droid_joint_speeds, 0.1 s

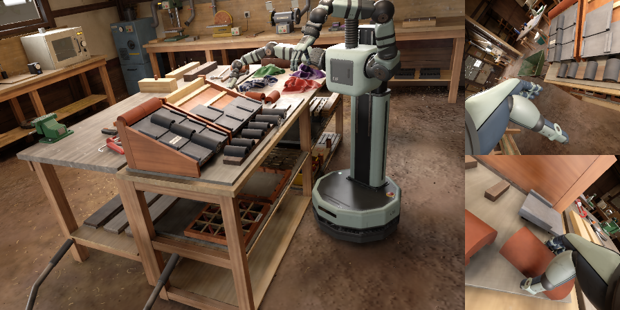R joints 131 66 -45 41 -68 -42 -20, 375 -648 832, -3 17 -99, 99 13 -1, 69, tips 13 0 104, 17 82 106, 3 80 105, -11 80 102. L joints 158 15 53 82 67 -33 -26, 519 117 1147, 0 0 -100, -100 0 0, 81, tips 13 10 103, 18 -89 104, 3 -89 105, -11 -90 102. Torso joints 609. Base. Camera 1564 1206 1516, -46 -77 -44, -81 57 -14

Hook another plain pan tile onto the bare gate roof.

[0.00, 0.00, 0.00, 0.00, 0.00, 0.00, 0.00, 0.10, 0.000, 0.000, 0.000, 0.000, -0.016, 0.001, 0.010, -0.007, 0.001, 0.010, -0.012, 0.001, 0.00, 0.00, 0.00, 0.00, 0.00, 0.00, 0.00, 0.00, 0.000, 0.000, 0.000, 0.000, 0.000, 0.000, 0.000, 0.000, 0.000, 0.000, 0.000, 0.000, 0.000, 0.000, 0.000, 0.00]
